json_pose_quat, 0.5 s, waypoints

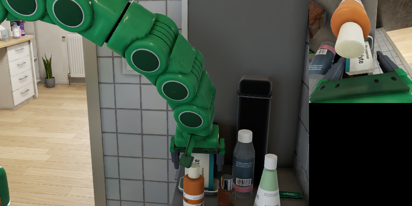R 692 158 75, 1 50 -87, -100 0 -1, 94. Camera 735 -680 487, -17 94 -29, 99 17 -2
{"arm": {"position": [0.692, 0.158, 0.075], "rotation": [0.185, -0.684, 0.683, 0.178], "gripper": 0.094}}

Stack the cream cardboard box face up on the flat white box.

{"arm": {"rotation": [0.186, -0.683, 0.683, 0.177], "gripper": 0.062}}
